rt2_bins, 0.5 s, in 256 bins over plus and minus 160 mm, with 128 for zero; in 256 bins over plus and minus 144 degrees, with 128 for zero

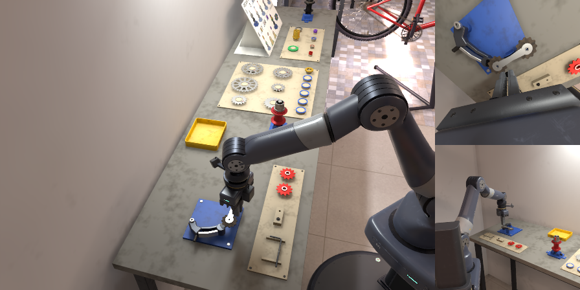R 507 -286 95, -1 -1 -100, -87 -49 1, 6. Base. Camera 838 255 929, -34 -66 -67, -87 49 -4

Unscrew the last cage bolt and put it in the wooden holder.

0 53 142 122 128 127 79 255 128 128 128
